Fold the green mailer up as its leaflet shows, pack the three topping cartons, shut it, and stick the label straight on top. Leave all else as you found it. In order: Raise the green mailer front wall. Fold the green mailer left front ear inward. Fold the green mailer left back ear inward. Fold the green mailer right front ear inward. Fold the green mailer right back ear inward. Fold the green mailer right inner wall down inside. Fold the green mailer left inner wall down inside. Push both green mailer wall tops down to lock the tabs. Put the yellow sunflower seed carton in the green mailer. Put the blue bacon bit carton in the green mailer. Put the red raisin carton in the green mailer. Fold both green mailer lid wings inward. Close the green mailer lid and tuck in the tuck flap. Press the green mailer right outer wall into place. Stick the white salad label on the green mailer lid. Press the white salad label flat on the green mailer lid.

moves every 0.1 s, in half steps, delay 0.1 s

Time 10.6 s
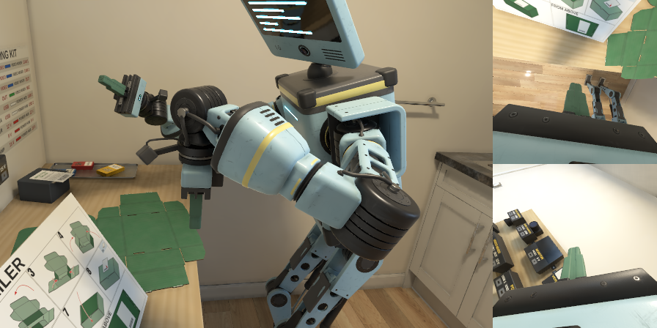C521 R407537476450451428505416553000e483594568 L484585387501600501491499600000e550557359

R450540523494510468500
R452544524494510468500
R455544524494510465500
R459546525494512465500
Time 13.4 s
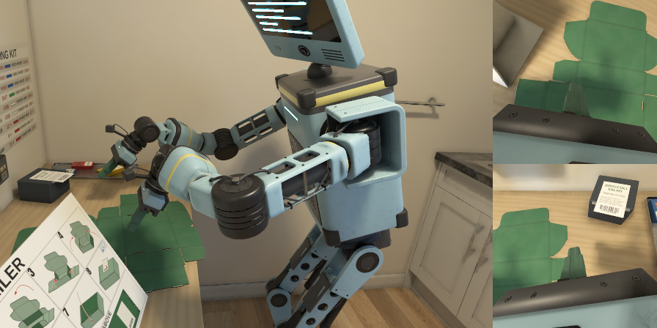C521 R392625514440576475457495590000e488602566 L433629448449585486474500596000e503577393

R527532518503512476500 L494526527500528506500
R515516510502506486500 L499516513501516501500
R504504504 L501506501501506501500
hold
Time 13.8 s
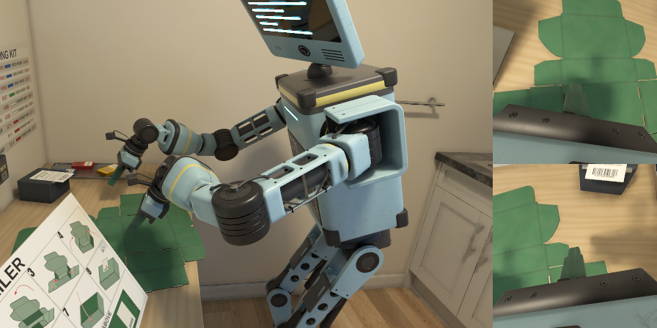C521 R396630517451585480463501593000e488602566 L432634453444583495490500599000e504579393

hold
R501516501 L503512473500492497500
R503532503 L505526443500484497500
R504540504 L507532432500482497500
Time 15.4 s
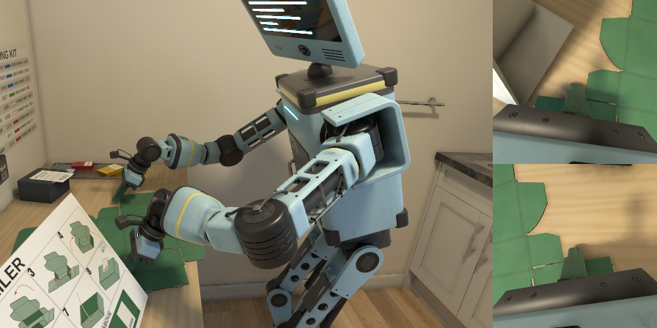C521 R398647519451585481464500593000e492608566 L435647424450585481465500594000e515582382

R500504500 L500504500500498500500
R500504500 L500504500
R500504500 L500504500
R500504500 L500504500
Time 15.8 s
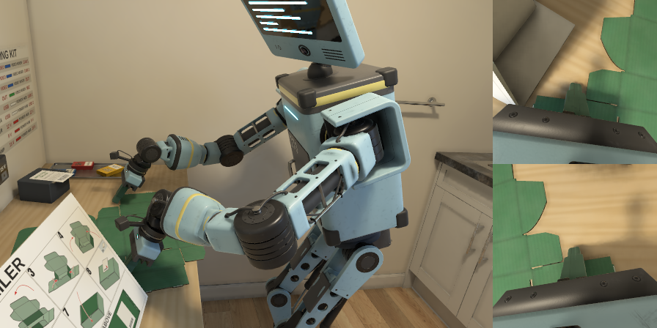C521 R398648519451585481464500593000e493608566 L435648424450585481464500593000e515583382

R499504499
R501504501 L504506501
R516504506 L517506508
R533506514 L535504515
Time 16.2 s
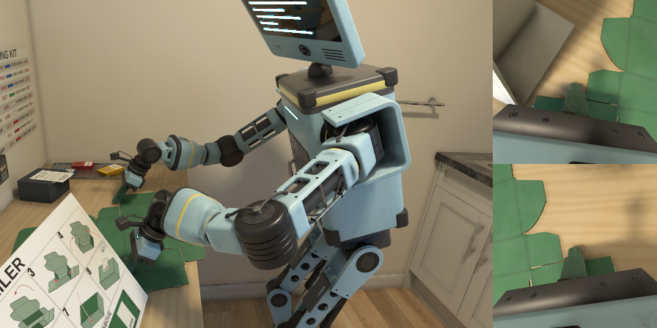C521 R399648519450585481464500593000e494609567 L436648424450584481464500593000e516583382

R543506517 L546504517
R543506517 L545504516
R525506511 L526504510
R510506504
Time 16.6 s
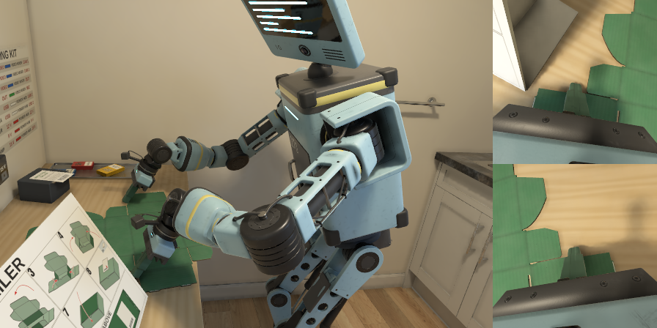C521 R407648522449584481464500593000e499614572 L444648427449584481464500593000e518584380

L504504501
hold
R501502501 L504498504
R500482500 L512474513
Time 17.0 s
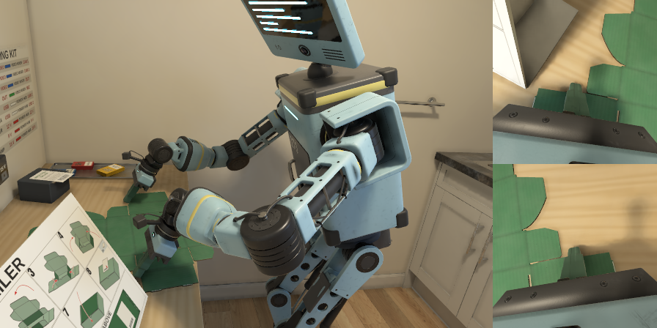C521 R407648522450585481464500593000e499614573 L444648427450585481464500593000e518584380

R500458494500500497540 L519448527500500500500
R509456481503500494540 L537458549
R525476466505500488540 L558490568499500501500e484510518
R536492457506500484540 L568504574e482520527
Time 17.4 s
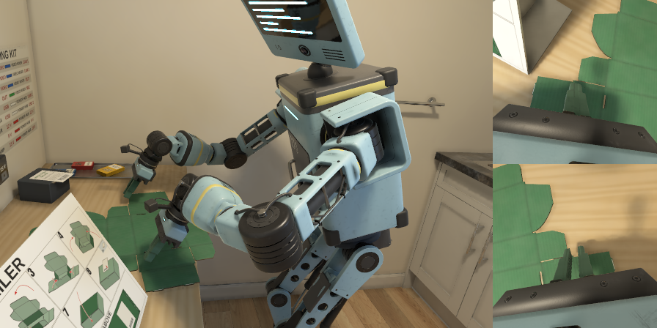C521 R410641518454587483464500593028e496612570 L453641437450584481464500593000e516584382

R537494455506500481540 L568502577e481528534
R539496457508500483540 L568504577500500503500e480532541
R540500455506500484528 L568506577e476536548
R538498454506500484500 L568504577e475538555
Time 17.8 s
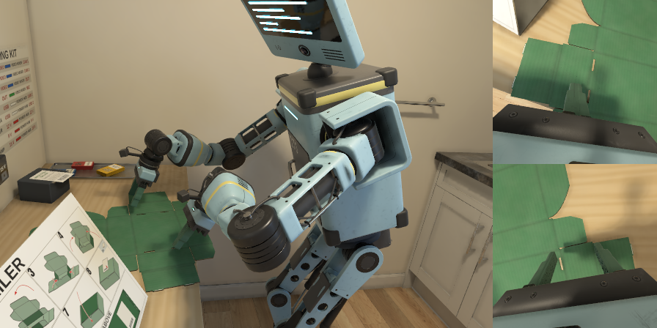C521 R418640508466593487464500593085e494610562 L468642454448583480464500593000e512590390

R540498455506500481500 L568504577e477540565
R539498457505500483500 L568502577499500501500e480542571
R537500458506500484500 L569506575e483544576
R535506461506500484500 L565512571e489544579
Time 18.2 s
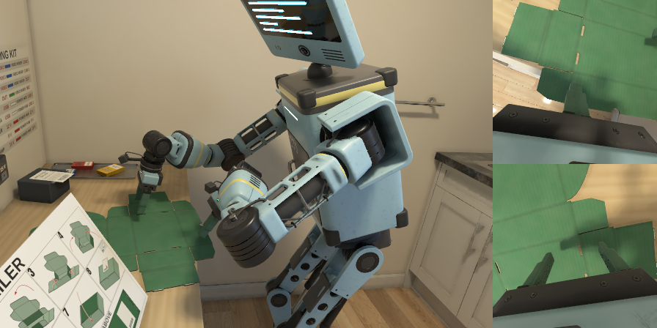C521 R427640498478597491464500593084e493608553 L483642471448583480464500593000e507600406

R531516466505500486500 L556524563499500501500e494536573
R519532479 L529550539e504526541
R507540493501500499500 L503568511e513520509
R501530499 L496548499
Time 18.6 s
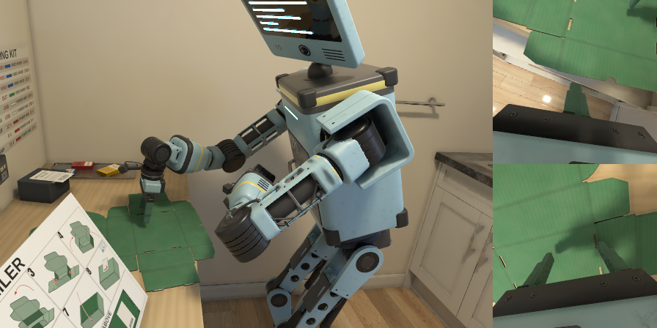C521 R431646493485599494464500593084e494608548 L490652480447582479464501593000e508606416

L499516499
R500498500
hold
hold
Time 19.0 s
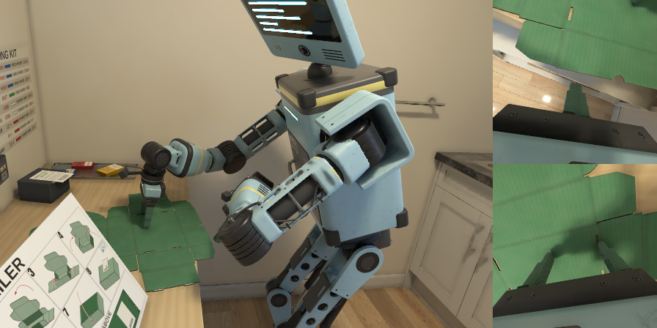C521 R431647493485599494464500593084e495608548 L490654480447582479464500593000e508607416

hold
R500504500
R500508500
R500512500
R500514500
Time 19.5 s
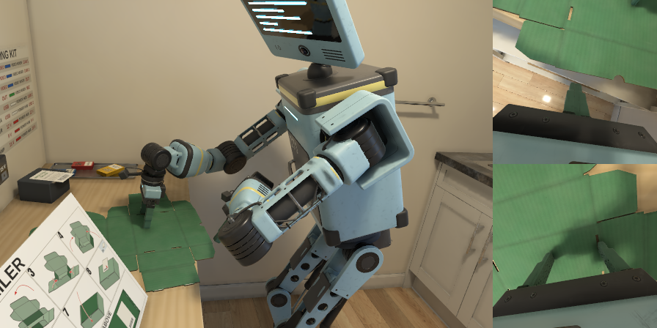C521 R431648493485599494464500593084e495608548 L490654480447582479464500593000e508607416

R500516500
R500522500 L499502499
R500526500
R501530501
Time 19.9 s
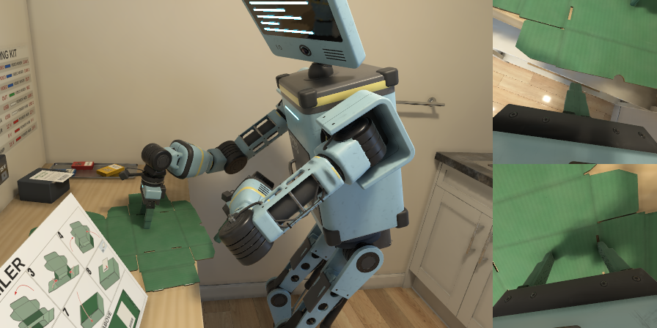C521 R431648493484599493464500593084e495608548 L490654480447582479464500593000e509607416

hold
hold
R500532500 L486498495
L475498491
L470500489
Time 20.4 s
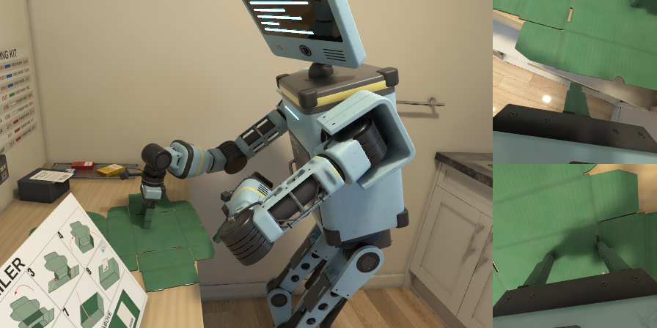C521 R431649493484599493464500593084e495608548 L488654479447582479464500593000e508606414

L470494489
L477468490e485478490
L480442493e481470491
L470434489e481468488
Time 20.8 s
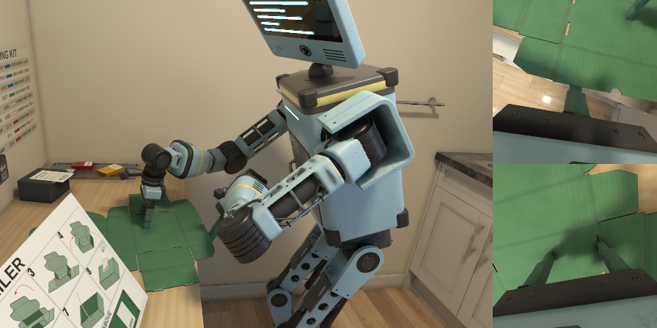C521 R431648493484599493464500593084e495608548 L484648477447583479464501593000e506602412

R501532501 L455438484e481464483
R501532501 L441452479e483464480
L432464477e489464477
L428482473500500500500e493470475
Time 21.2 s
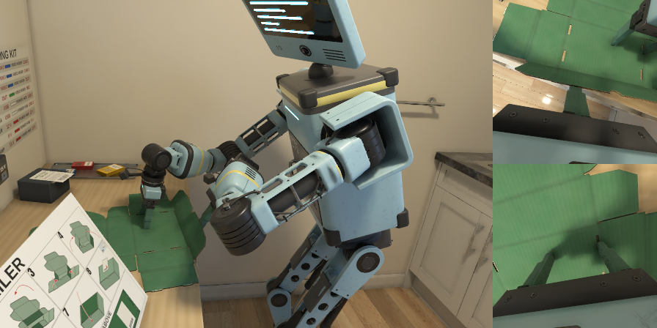C521 R431648493484598493465500594084e495608548 L474637474447583480465500594000e503595408

L426498472501500499500e497476476
L435518474501500496500
L445532478503500494500
L455542481503500494500
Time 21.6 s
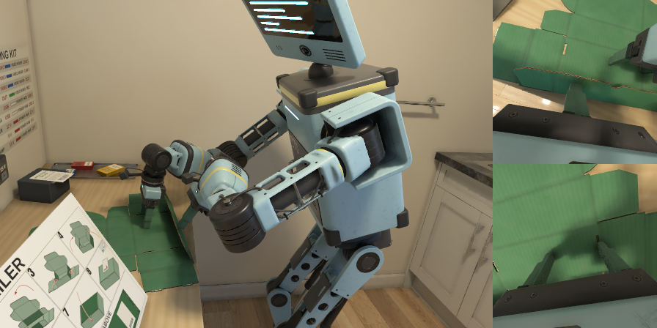C521 R431648493484598493465500594084e495608548 L461640469450584481465500594000e503592404

L467540486503500494500
L497502497
L523468507e493490502
R501534501 L556460515501498496500e492492506
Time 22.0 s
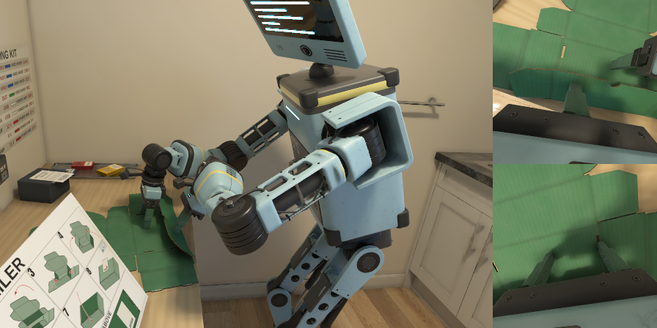C521 R431648493484598493465500594084e495608548 L460640469452586482465500594000e503592404

L581468521505498488500e499504507
L584496514509500478500e508516500
R501532501 L572518497508500473500e520518483
L554532460509500475500e540512450
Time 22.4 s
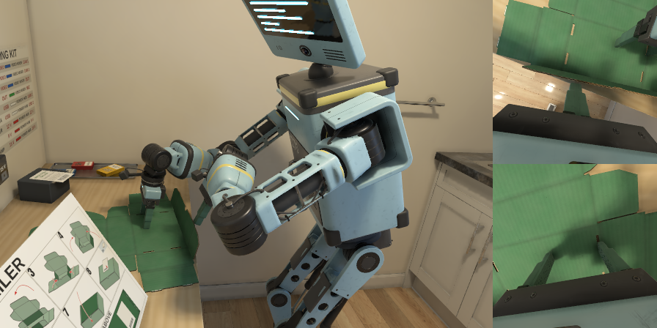C521 R431648493484598493465500594084e495609548 L479637471465593486464500593000e505594403

L537532431507500480500e552498423
L521522449
L505508483501500496500
hold
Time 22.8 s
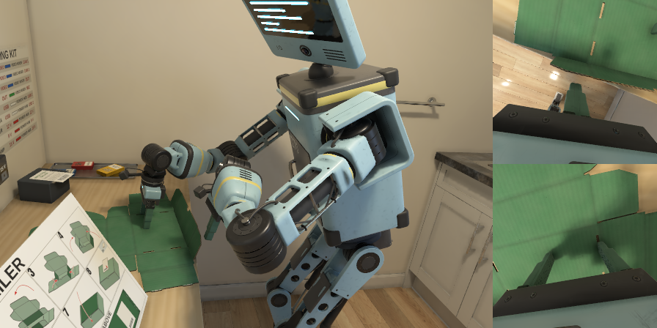C521 R431648493484599494465500594084e495608548 L485641462473596490464500593000e512593392

hold
hold
hold
L494502497
hold
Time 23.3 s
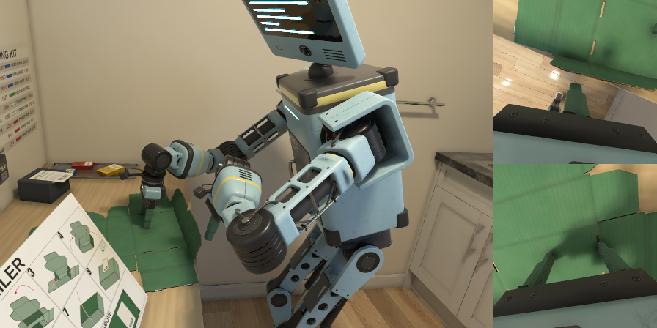C521 R431648493484598493465500594084e495608548 L485641462473596490464500593000e512593392

L494502497
hold
hold
hold
L489516479506500487500
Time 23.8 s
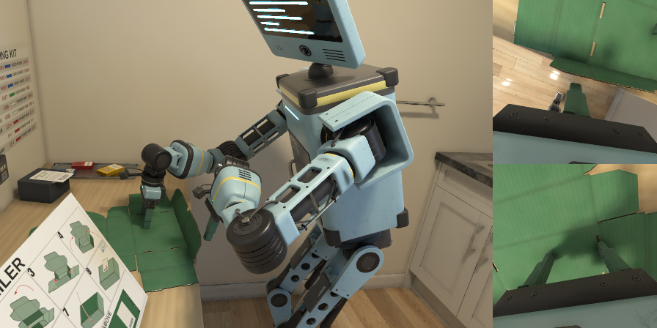C521 R431648493484598493465500594084e495608548 L484641462473596490464500593000e512593392

L481528459509500475500
L465522450506500481500
L448510453504500490500
L435504471504500493500
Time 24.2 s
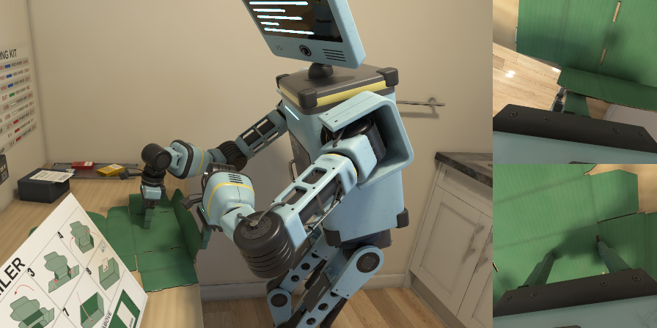C521 R431648493484598494465500594084e495608548 L479645453485599494464501593000e516590386

L430502491505500491500
L432502517505500491500
L437502540507500493500e457496545
L454504564514502496500
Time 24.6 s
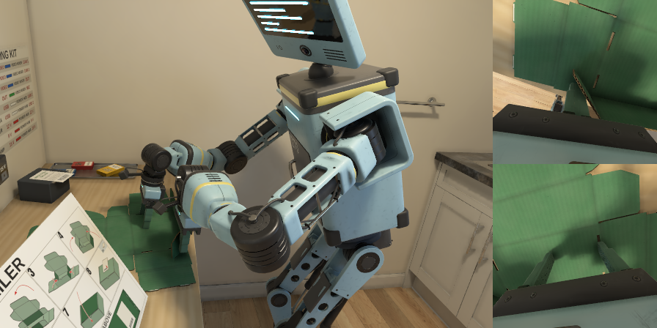C521 R431648493483598493465501594084e495608548 L465645453492600498464499593000e510589392

L477500571518502500500
R504534501 L506500572519500503500
L519502560514500505500
L495500520497500500500
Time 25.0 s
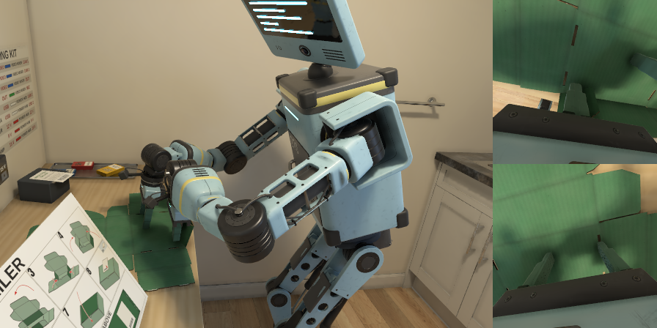C521 R431648493484598493465500594084e495608548 L463645468491599510465488593000e507593398

L463496475481500491500
L452494446481500488500
L455496430490500491500
L459496420497500492500
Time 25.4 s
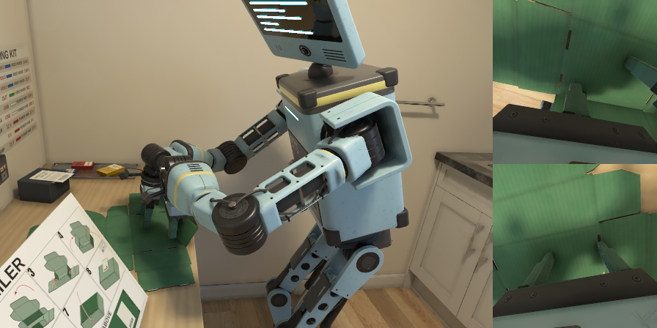C521 R431648493484598493465500594084e495608548 L456644462497600500465499594000e504589400

L457496416e508476470
L457498416497500506500e514478464
L456500418492500517500e522484461
L457504419491500522500
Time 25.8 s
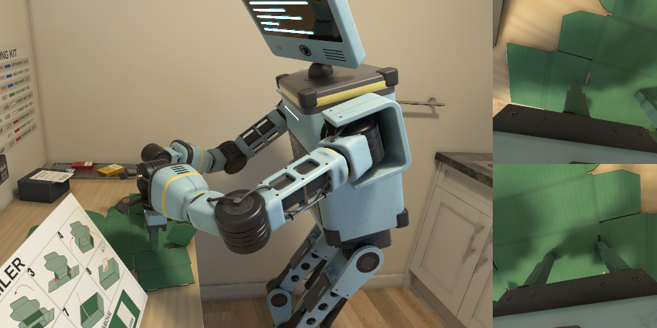C521 R431648493484598493465500594084e495608548 L447642444495600498465500594000e507584393

L456506420491500522500
L464520433494500519500
L472532451495500514500
L484524475496500507500
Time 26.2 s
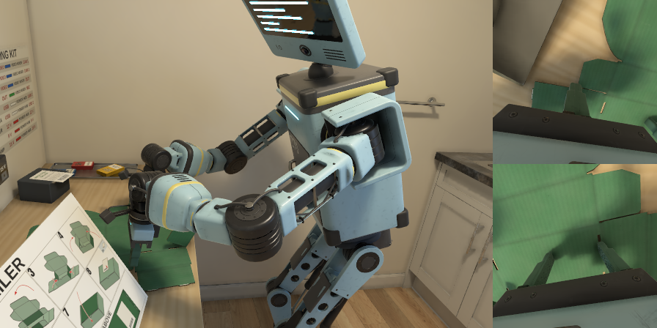C521 R431648493484598493465500594084e495608548 L439645428480598493465500594000e511585387

L494510492
hold
hold
hold
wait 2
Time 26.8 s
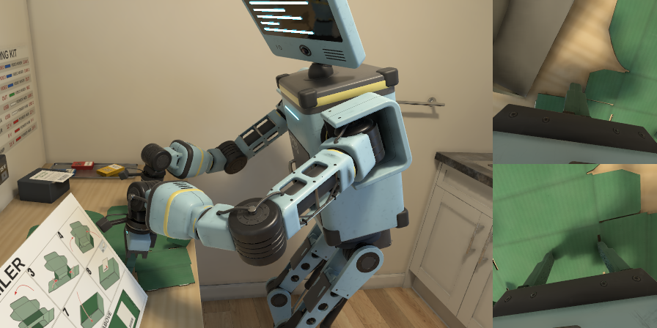C521 R431648493484598493465500594084e495608548 L438647426478597491465500594000e512585387

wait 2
L499504501
L499508501
L499512499
L497512497
L497510500
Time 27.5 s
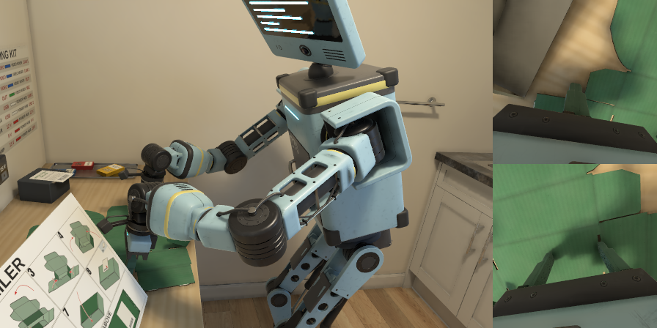C521 R431648493484598493465500594084e495608548 L438648426478597491465500594000e512585387

L497510500
L497502500
hold
hold
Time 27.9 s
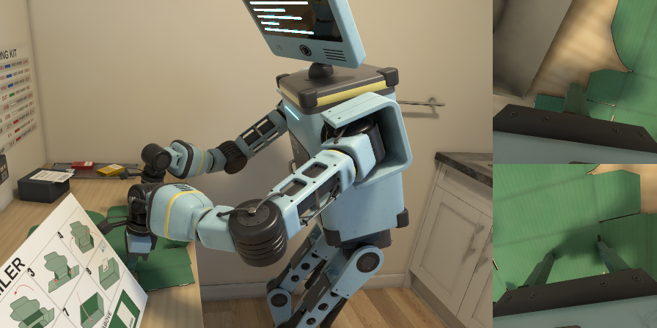C521 R431648493484598493465500594084e495608548 L438649427478597491465500594000e512586387

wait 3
L490502505
L485504508
L482504511500502500500
L482504511
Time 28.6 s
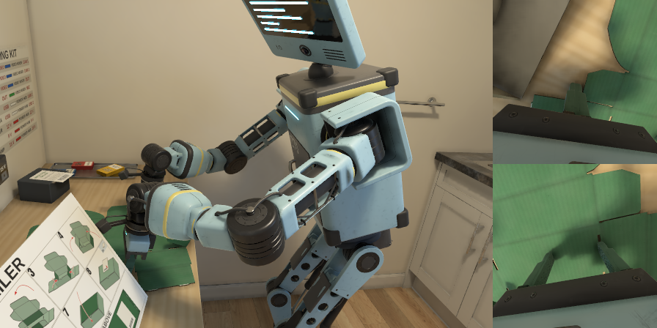C521 R431648493483598493465500594084e495608548 L437649428478597491465500594000e510586389

L482504511501502501500
L482504511
L482498511500502503500
L485490511
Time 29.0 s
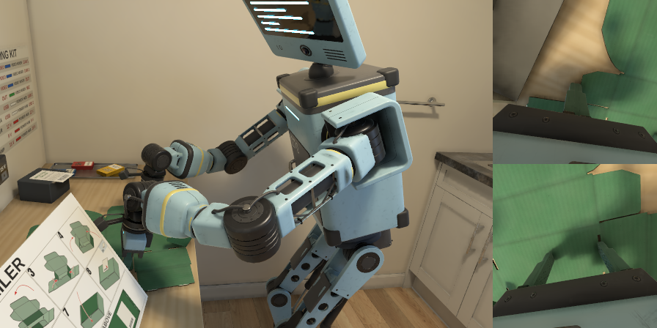C521 R431648493483598493465500594084e495608548 L434649429478597491466501594000e509586391

L489484509
R506534503 L492482512
L491480513
L490478515
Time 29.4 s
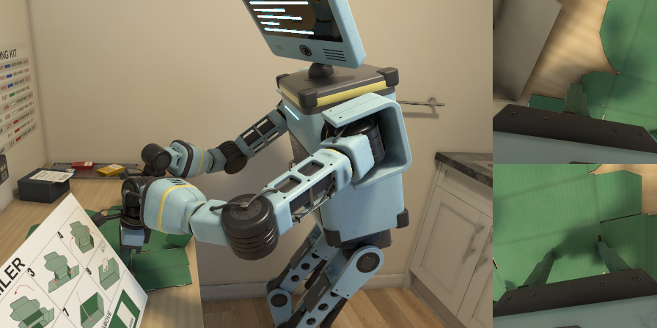C521 R431648493483598493465500594084e495608548 L434645429478597491466501594000e508584391

L490478518
L490480518
L490490515
R506536503
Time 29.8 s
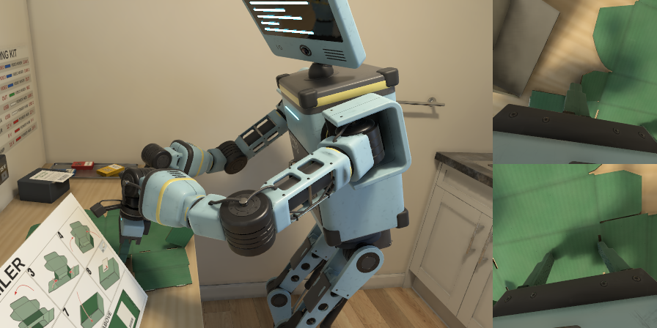C521 R431648493483598493465500594084e495608548 L433640431478597491466501594000e507583392

L493504507
L493504507
hold
L492504509504500501500
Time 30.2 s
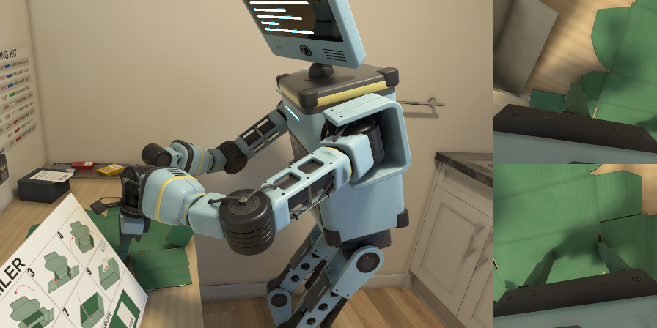C521 R431648493483598493465500594084e495608548 L433640431478597491466501594000e507583392

L490498515510502504500
L487492521517504508500
L486492525526508510500
L485498529532508512500
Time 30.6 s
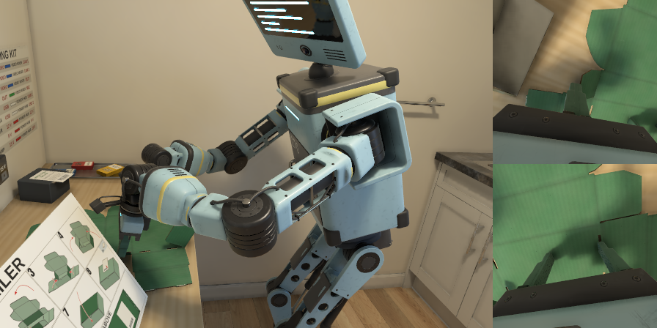C521 R431648493483598493465500594084e495608548 L432637434473596503469489595000e509583389

L482502541529508510500
L477498552523506507500e496508510
L476504559504500501500e471500536
R506534503 L478514558486496495500
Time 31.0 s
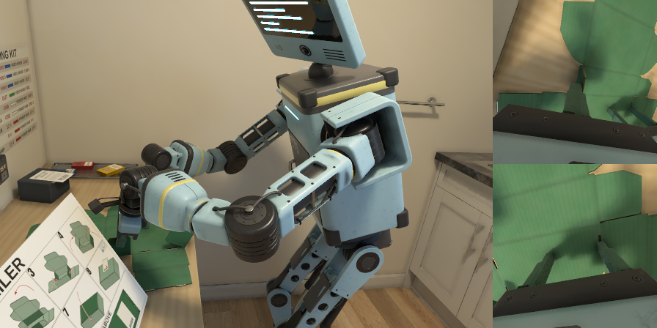C521 R431648493483598493465500594084e495608548 L428637445469594517473475593000e507585392

L480528552481496494500
L484538539484496494500
R506534503 L489544528488496495500
L493536520490498496500
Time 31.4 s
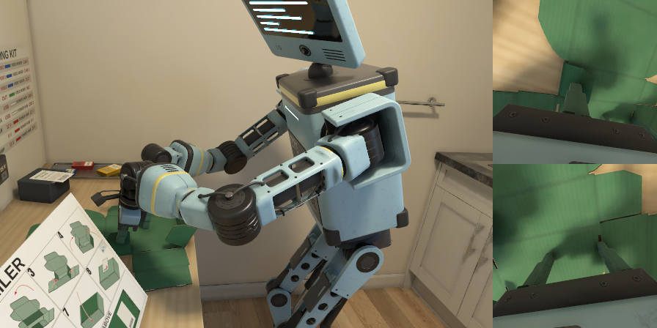C521 R431648493483598493465500594084e495608548 L425644454473596504470487594000e500587405

L499484516491498498500
R506534503 L509428514493498499540
L526414504490498502540e495460479
L545432495488498508540
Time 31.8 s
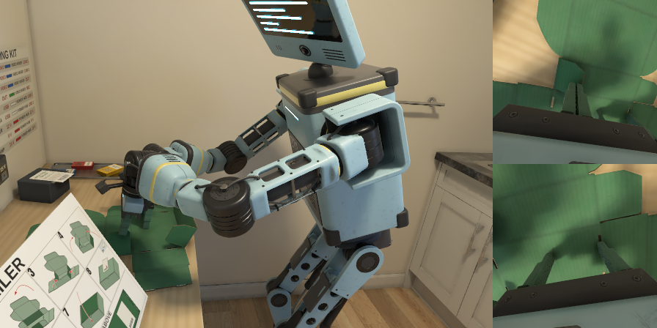C521 R431648493483598493465500594084e495608548 L428633457473596497468494595016e498582406

L566460489485496516540
L586490485483496522540
L592514493485498526540
L588530503489498528540e532528470
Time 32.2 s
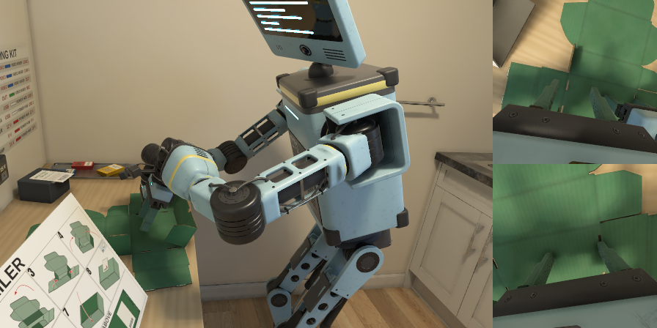C521 R431648493483598493465500594084e495608548 L446629455458589485467500594073e504583395

L571550510493500523532
L550564510492500517500
L521566503495500512500
L494558497
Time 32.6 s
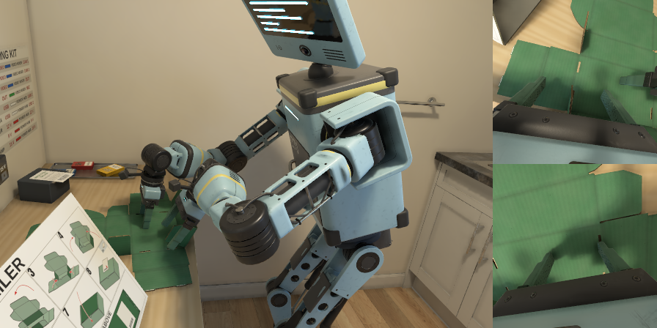C521 R431648493483598493465500594084e495608548 L457641457445581481467500594105e509591394

L477538490503500494500
L470518489505500486500e493488499
L468512488505500483500
L471514490505500483500
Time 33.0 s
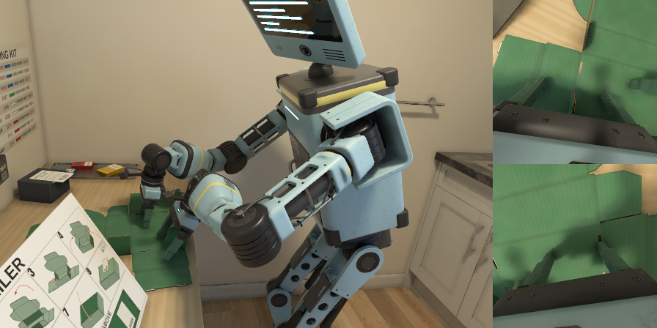C521 R431648493483598493465500594084e495608548 L452646454452586483466500594105e509591394

L483508495505500488500
hold
L497502497
hold
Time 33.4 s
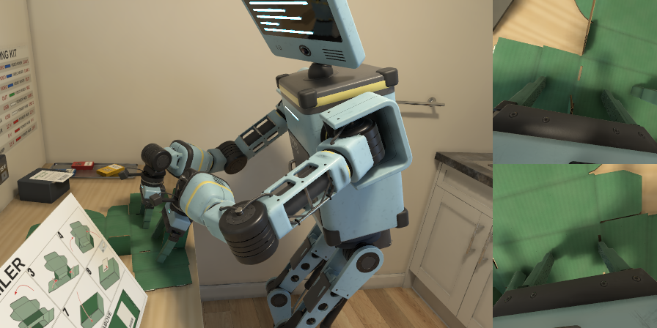C521 R431648493483598493465500594084e495608548 L450647454456588485466500594105e508590395

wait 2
L497506500
L497512500
L497518500
L500522500
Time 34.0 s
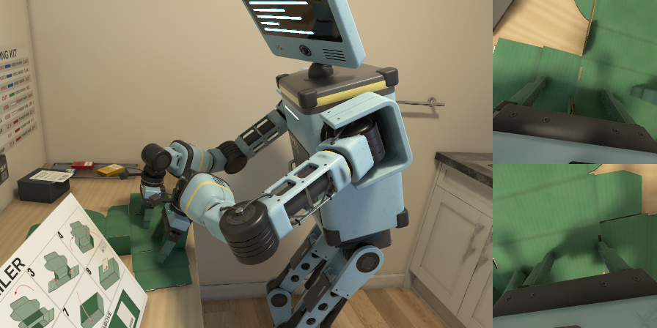C521 R431648493483598493465500594084e495608548 L450647454456588485466499594105e509590395

L501526501
L501530501
L501534501499500501500
L501536501
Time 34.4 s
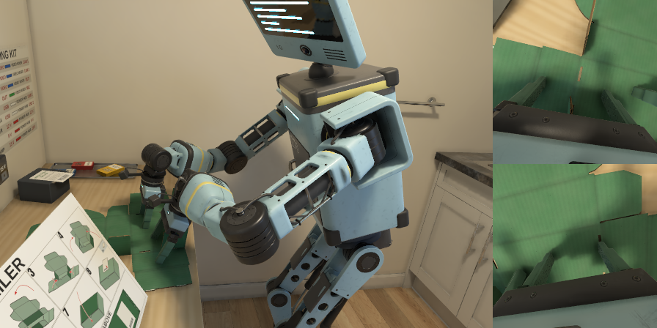C521 R431648493483598493465500594084e495608548 L449648454457589485467500594106e508591395

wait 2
L501536501
R506530505503498494460 L501538501
R510504522503500494460
R511478545504504496460 L503536500
